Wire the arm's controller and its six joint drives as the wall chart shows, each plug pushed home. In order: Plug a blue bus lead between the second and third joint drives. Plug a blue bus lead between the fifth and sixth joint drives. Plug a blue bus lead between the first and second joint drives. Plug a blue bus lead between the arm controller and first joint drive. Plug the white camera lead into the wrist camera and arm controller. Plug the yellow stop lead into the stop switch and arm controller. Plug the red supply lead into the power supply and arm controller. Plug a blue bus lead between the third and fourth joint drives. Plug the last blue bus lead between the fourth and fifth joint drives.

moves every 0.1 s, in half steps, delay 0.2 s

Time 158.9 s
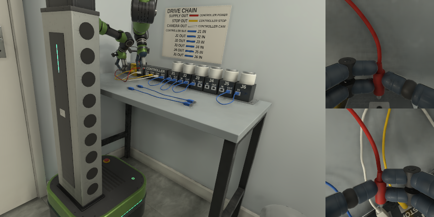C519 R468541556497598519459481589005t500489626i512511630m488512630e476468477 L425554610500600500427500568005t500511627i512489629m488488630e387468535

L500498500
hold
hold
L504498505
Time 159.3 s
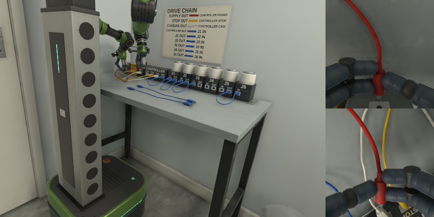C519 R468541556497598519459481589005t500489626i512511630m488512630e476468477 L425554610500600500427500568005t500511627i512489629m488488630e387468536

L509498512
L513498514
L511498513
L509498509
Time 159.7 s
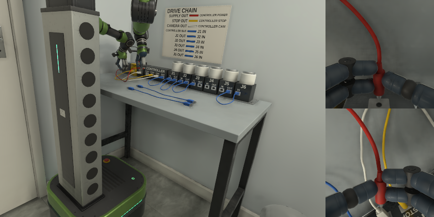C519 R468541556497598519459481589005t500489626i512511630m488512630e476468477 L427554612500600500427500568005t500511627i512489629m488488630e388468537

L507498508
L507500508
L507498508
hold
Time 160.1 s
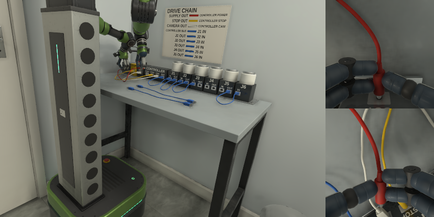C519 R468541556497598519459481589005t500489626i512511630m488512630e476468477 L428554614500600500427500568005t500511627i512489629m488488630e390468539

hold
L504498505
hold
hold
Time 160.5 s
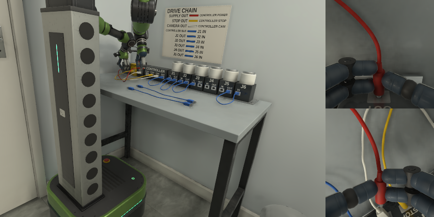C519 R468541556497598519459481589005t500489626i512511630m488512630e476468477 L428554614500600500427500568005t500511627i512489630m488488630e390468539

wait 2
L506496506
L510496510
L513494514
L514494517
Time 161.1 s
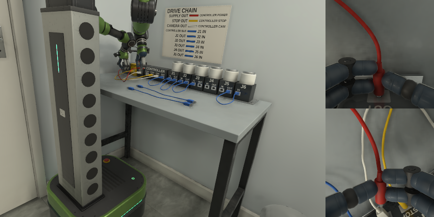C519 R468541556497598519459481589005t500489626i512511630m488512630e476468477 L428554614500600500427500568005t500511627i512489630m488488630e390468540

L516494520
L517494523
hold
hold
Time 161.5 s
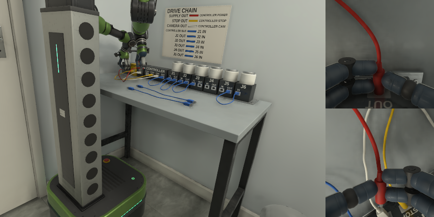C519 R468541556497598519459481589005t500489626i512511630m488512630e476468477 L429554615499600499427500568005t500511627i512489630m488488630e392468541

L510496510
L506498506
L502498501
L499498497
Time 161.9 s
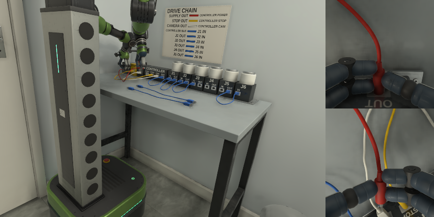C519 R468541556497598519459481589005t500489626i512511630m488512630e476468477 L429553615500600500427500568005t500511627i512489630m488488630e391468541

hold
hold
hold
R499498497
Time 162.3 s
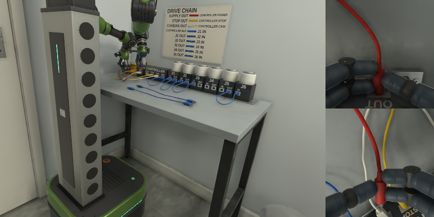C519 R468541556497598519459481589005t500489626i512511630m488512630e476468477 L429553615500600500427500568005t500511627i512489630m488488630e391468540

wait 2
L501494498t500492495i500508496m500508495
R500500500 L502490496t500503500i500497499m500498499
R500500500498498499500 L503478495t500517503i500485501m500485501
R499500502498496499500 L499466490500498500500t500520503i500481501m500481501
R500502504498492499500 L484456475500494500500t500519502i500482501m500483501
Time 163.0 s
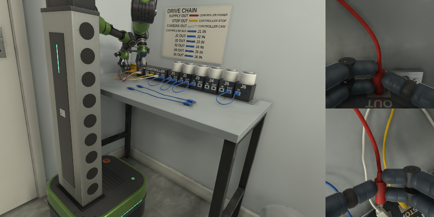C519 R468541556497598519459481589005t500489626i512511630m488512630e476468477 L429553615500600500427500568007t500512627i512488630m488488630e390468540

R499504511496488498500 L465456459500488500500t500510500i500490500
R499506522492478498500 L448466440500474500500t500504500
R497510535490468497500 L439482431500458500500i500499500
R498514542487460495500 L436494425500446500500
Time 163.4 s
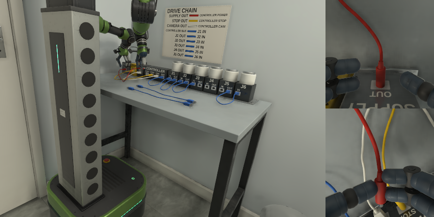C519 R468541557496599517455483588005t500489626i512511630m488512630e475468481 L426546611500600500424500565045t500532629i512469631m488470631e385468534

R498516546488458493500 L437498423500442500500
R499514547486456492500 L438500421499440502500
R498516546488456493500 L438500421499440502500
R500522546489456492500 L436500420497440501500
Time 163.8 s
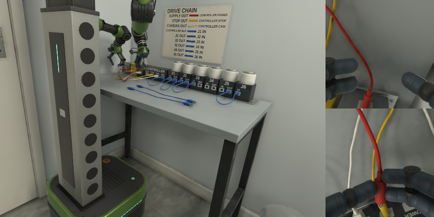C519 R468544565496600509436491576005t500489626i512511630m488512630e473466492 L416545599501600501408500539046t500533630i512469631m488469631e379467525

R503530545490460493500 L439500424498444499500
R507538538492472494500 L453498440500456500500
R512542529 L469498461500470500500
R509532516 L484498480
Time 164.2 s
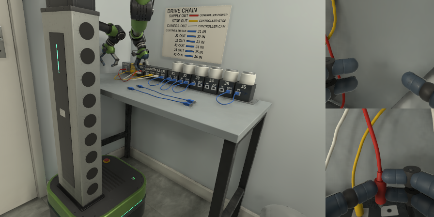C519 R468548573499600501419499558005t500489626i512511630m488512630e470462505 L405545586500600500400500506047t500533630i512469631m488469631e374464517

L494500490
hold
hold
hold
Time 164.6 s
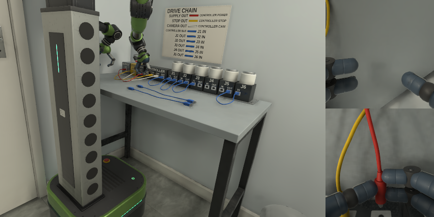C519 R469554576500600499416501555005t500489626i512511630m488512630e469459510 L402545582500600500400500496047t500533630i512469631m488469631e373464515

hold
hold
R506500506502500501500
R511500513
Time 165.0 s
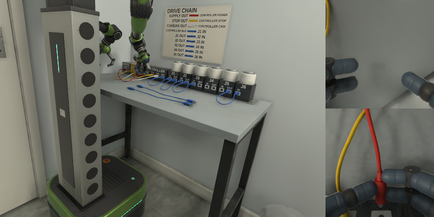C519 R469553576500600500417501555005t500489626i512511630m488512630e469459510 L402545582500600500400500496047t500533630i512469631m488469631e373464515

R514500517
R512500516
R512500511
R510498510
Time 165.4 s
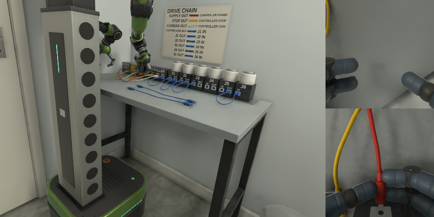C519 R471554578500600500416500555005t500489626i512511630m488512630e469458512 L402545582500600500400500496047t500533630i512469631m488469631e373464515

R510498507
R507498508
hold
hold
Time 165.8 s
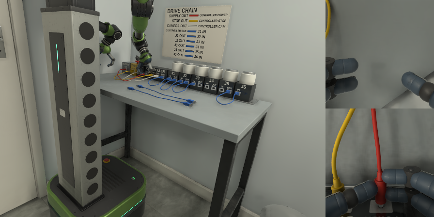C519 R472554580500600500416500555005t500489626i512511630m488512630e470457514 L402545582500600500400500496047t500533630i512469631m488469631e373464515

hold
R507498508
R510496510
R513494514
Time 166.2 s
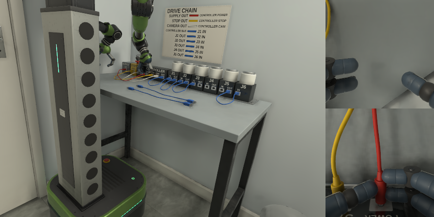C519 R473554580500600500416500555005t500489626i512511630m488512630e470457515 L402545582500600500400500496047t500533630i512469631m488469631e373464515

R514494517
R515494519i500489494m500489494
R516496517
R514496517
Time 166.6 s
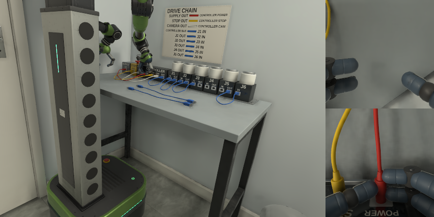C519 R474553581500600500416500555005t500490626i512511630m488512630e470456516 L402545582500600500400500496047t500533630i512469631m488469631e373464515

hold
R509498512
R505498507
R504500502
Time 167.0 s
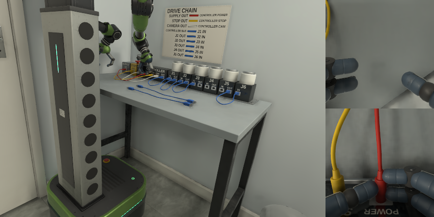C519 R474553581500600500416500555005t500490626i512511630m488512630e470456517 L402545582500600500400500496047t500533630i512469631m488469631e373464515

R501500498
R499500497
hold
hold
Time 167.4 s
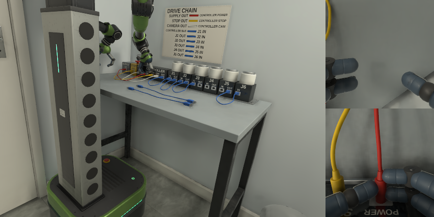C519 R474553581500600500416500555005t500490626i512511630m488512630e470457516 L402545582500600500400500496047t500533630i512469631m488469631e373464515

hold
R500496500t500507496i500492496m500492496
R497490501t500494505i500505503m500505503
R496478500t500478510i500520507m500520507
R491468495500502500500t500475509i500526508m500524507
R478466474500514500500t500475507i500524506m500522506
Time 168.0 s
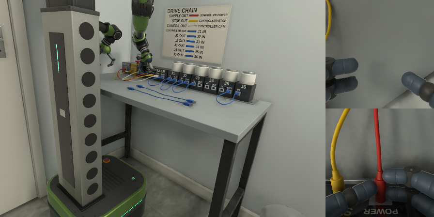C519 R473552581500600500417500555015t500484631i512515633m488516633e470457515 L402545582500600500400500496047t500533630i512469631m488469631e373464515

R464466449502528501500t500486503i500513502
R448466424505542503500t500494502
R443466412510548503500t500499500m500502500
R449470422513542505500
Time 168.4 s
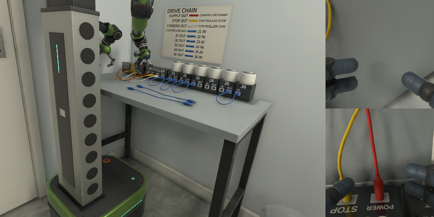C519 R468546575500600502424499566060t500461638i512538638m488538639e470461506 L402545582500600500400500496047t500533630i512469631m488469631e373464515

R463478442515532506500
R480488466512518507500
hold
hold
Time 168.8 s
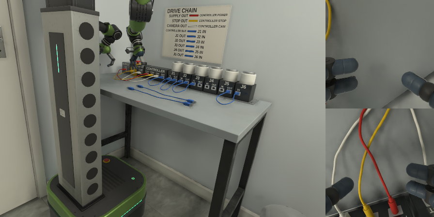C519 R461542565498599510440491579060t500461637i512538638m488538639e471466492 L402545582500600500400500496047t500533630i512469631m488469631e373464515

hold
hold
hold
Lt500501502i500498502m500498502
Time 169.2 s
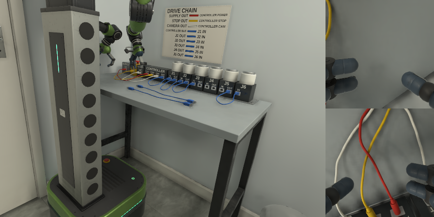C519 R461542564497599511440490580060t500461637i512538638m488538639e472466490 L402545582500600500400500496047t500533630i512469631m488469631e373464515

Lt500511510i500489510m500489510
Lt500527516i500474516m500474516
Lt500536514i500468514m500468514
Lt500530507i500472507m500473507
Li500485502
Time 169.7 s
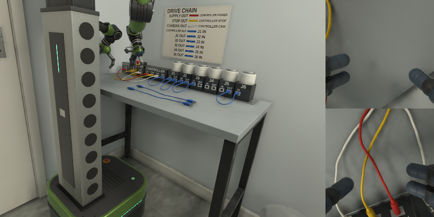C519 R461542564497599511440490580060t500461637i512538638m488538639e472466490 L402545582500600500400500496094t500556645i512445646m488445646e373464515

Lt500508499i500490499m500490499
hold
hold
Rt500498502i500502502m500502501
Rt500489506i500510506m500510505 Li500499500
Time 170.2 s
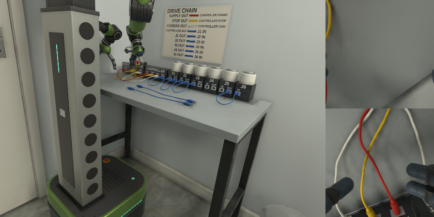C519 R461542564497599511440490580060t500461637i512538638m488538639e472466491 L402545582500600500400500496126t500575645i512427646m488426646e373464515

Rt500477509i500520508m500520508
Rt500470507i500526507m500526507
Rt500475503i500523504m500523504
Rt500486500
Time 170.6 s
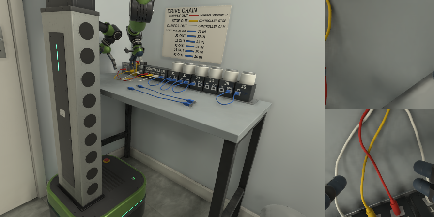C519 R461542564497599511440490580100t500440646i512557646m488557646e472466491 L402545582500600500400500496126t500575645i512426646m488426646e373464515

Rt500494499i500509499m500509499
Ri500504499
hold
R506498494503504499500t500508500i500492500m500492500 L502496492500492500500t500491500i500509500m500509500
R516496483504512500500t500512500i500488500m500488500 L504488484502478501500t500488500i500513500m500513500
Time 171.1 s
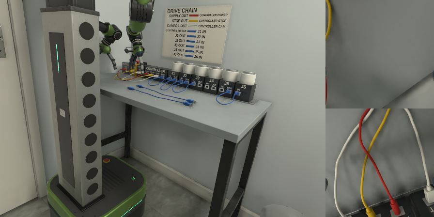C519 R461542564497599511440490580126t500425646i512573647m488573647e472466491 L402545582500600500400500496126t500575645i512426646m488426646e373464515

R530494470509522500500m500488500 L506482472502462501500t500488500i500512500m500512500
R544492460511532501500t500510499i500490499m500489499 L510478460503448499500t500489500i500511500m500511500
R554494450511540501500t500511500i500490500m500489500 L511482454506440497500t500489500i500512500m500512500
R559494445511544501500t500511500i500489500m500488500 L512486452509438491500t500489500i500512500m500512500
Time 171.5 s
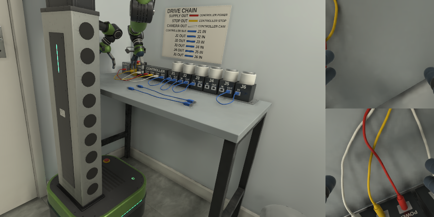C519 R465542561499599515449486585105t500438646i512561647m488560647e474467485 L403542579500600501402500478105t500562646i512440647m488440647e372463515

R563496443509546500500t500512500i500488500m500488500 L510492451510438490500t500489500i500511500m500512500
R565496442508548502500t500511500i500489500m500488500 L510496451510436490500t500489500i500512500m500512500
R568496441505550503500t500511500i500489500m500488500 L510498451507436490500t500489500i500512500m500512500
R569496439504550502500t500511500i500488500m500488500 L510498451505434491500t500489500i500512500m500512500
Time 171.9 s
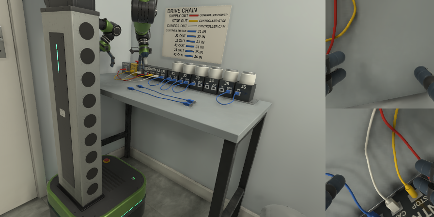C519 R475541552502598521473481594078t500452646i512547647m488546647e476468473 L406541571503600508417507445077t500549646i512453647m488454647e368461510

R564496444502548501500t500511500i500488500m500489500 L510496451499434493500t500489500i500512500m500511500
R557496449502544501500t500510500i500490500m500495500 L514496453496434495500t500490500i500505500m500505500
R544498460502534501500t500505500i500495500m500495500 L514496453493436501500t500495500i500505500m500505500
R530498473500522500500t500503499 L513498455489436503500m500502500
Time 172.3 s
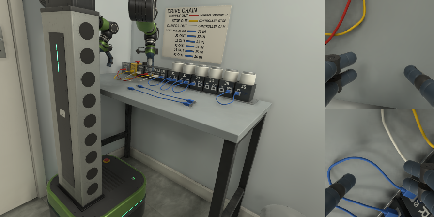C519 R487540543507598521501479598052t500464646i512534647m488534647e476468463 L408540563503599511445511418052t500536646i512466647m488467647e364459507

R517500486t500509498i500493499m500491499 L510498460488442505500t500492498i500508499m500508499
R507498495501504498500t500501500i500499500m500499500 L508498468488454505500t500496499i500502499m500502499
L505498478493468505500t500499500i500500499m500499500
Ri500502500 Li500498501m500497501
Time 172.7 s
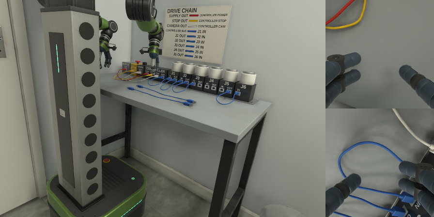C519 R491540539509597521511478597040t500471645i512529646m488528646e475468461 L410540556498600505476505403040t500529645i512471646m488472646e363458506

R498500499500500500500 L501500494i500498501
hold
Lt500501500
hold
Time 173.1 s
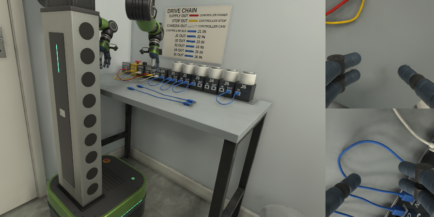C519 R491540539509597521511478597046t500468646i512531647m488531647e475468460 L410540554496600503483503402046t500532646i512469647m488469647e363458506

B500500499
B500496493
B501489480
B501480465
L506498497500500500500 B501472452
L507498495 B500465442
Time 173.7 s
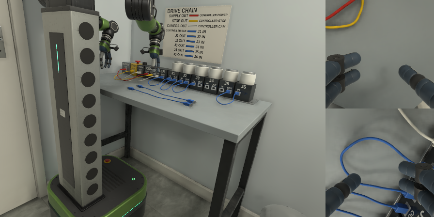C519 R494540535510597520515478597046t500468646i512531647m488531647e477468455 L414540554497600503479502402046t500532646i512469647m488469647e367458507

B500461433
B500458427
B500457425
B500457426
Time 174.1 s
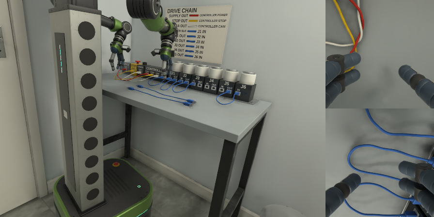C519 R514540511513597518532478592046t500468646i512531647m488531647e482468435 L438540544497600504462502408046t500532646i512469647m488469647e384459507

B499460429
B500464436
B500469446
B501476459
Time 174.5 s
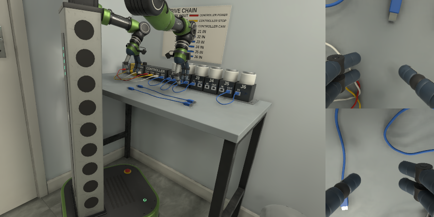C519 R530540479517597515551478583046t500468646i512531647m488531647e482468412 L463540527498600504443502418046t500532646i512469647m488469647e402459503

B500484472
B500492486
hold
hold
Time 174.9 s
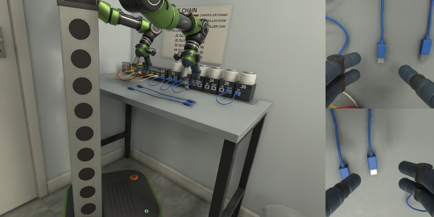C519 R535540461518597514560478577046t500468646i512531647m488531647e481468403 L474540516498600505434503425046t500532646i512469647m488469647e409459500

hold
hold
hold
hold
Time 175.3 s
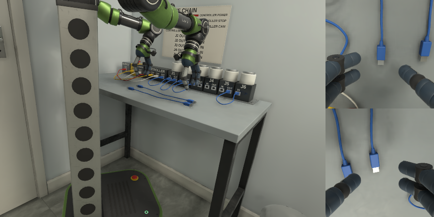C519 R535540462519597513560478577046t500468646i512531647m488531647e481468403 L474540517499600504434502425046t500532646i512469647m488469647e409459500

hold
hold
hold
R501524503493500505500t500505500i500495500m500495500 L497524501499496502500t500495500i500506500m500506500
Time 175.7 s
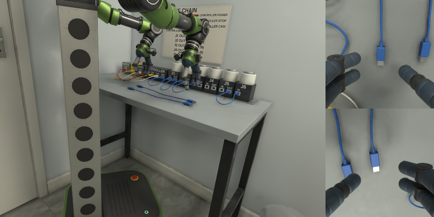C519 R535540462518597513560478577046t500468646i512531647m488531647e481468403 L474540516498600505434502425046t500532646i512469647m488469647e409459500

R503550506487498511500 L498550499499492502500
R506568510480498516500t500505500i500495500m500495500 L498570499498490504500t500495500m500506500
R508572511478498520500t500505500i500495500m500495500 L499572502498490504500t500495500i500506500m500506500
R507562508479500518500t500505500i500495500m500495500 L499564502t500499500i500501500m500501500
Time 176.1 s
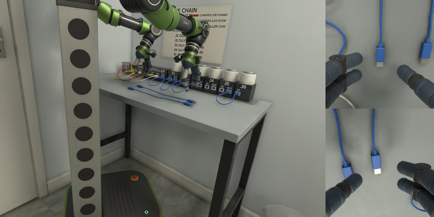C519 R535545462515598509560484578038t500472646i512527647m488527647e485468408 L474545517497600504436502423038t500528646i512473647m488473647e411460500

R504550505483500514500t500503499i500498499m500498499 L499550502t500493498i500506498m500506498
R500534500t500510497i500492498m500492498 L498536499500498500500t500497500i500502500m500502500
R498522499t500504499i500498500m500497500 L498522499t500493498i500506498m500507498
Rt500509498i500493499m500493499 Lt500488496i500510497m500510497
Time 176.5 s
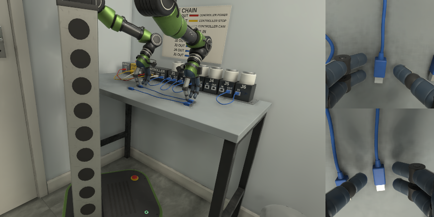C519 R536555464505600497560499580029t500477645i512523646m488523646e493468418 L474556517496600503439500421028t500523645i512478646m488478646e415461501

R496504498t500496501i500502501m500502501 L499504497t500501500i500499500m500499500
Rt500495502i500502501 Lt500504502
Rt500494502m500504501 Lt500508503i500494502m500494502
Ri500504502 L498500499i500495502
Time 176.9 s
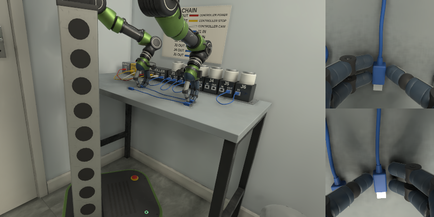C519 R536557463505600497560500580020t500482644i512519645m488518646e494468418 L474558517496600503439500420017t500517643i512483645m488483645e416462501

Li500496502
Rt500504500i500497501m500495500 Lt500497501i500502501m500504500
R500504500i500496500m500495500 L496502500i500503501
Rt500505500 Lm500505500
Rt500505500i500495500m500495500 Lt500495500i500505500m500505500
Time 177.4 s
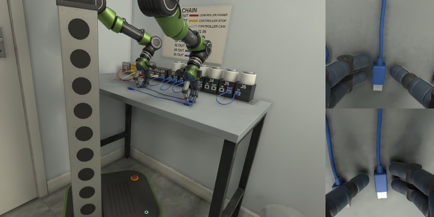C519 R536557464505600497560500580022t500480645i512519646m488519647e494468418 L474557517496600503439500420023t500521645i512480646m488480646e416461501

R497504496t500504500m500495500 Lt500495500i500505500m500504500
Rt500504500i500496500m500495500 Lt500495500i500505500m500505500
Rt500499500i500496500m500499500 Lt500495500i500505500m500505500
Rt500499500i500496500 Lt500500499i500505500m500499500
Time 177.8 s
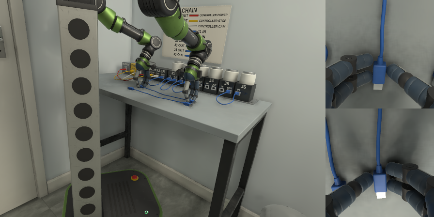C519 R536557464505600497560500580013t500484645i512515646m488515647e494468418 L473557517496600503439500420014t500516646i512485646m488485647e416461501

Rt500503499i500498500m500496499 Lt500496498i500502499m500503499
Rt500510496i500495498m500492497 Lt500490496i500506498m500507497
Rt500516493i500491496m500487495 Lt500484493i500509496m500512495
Rt500516493i500490496 Lt500483493i500510496m500512495
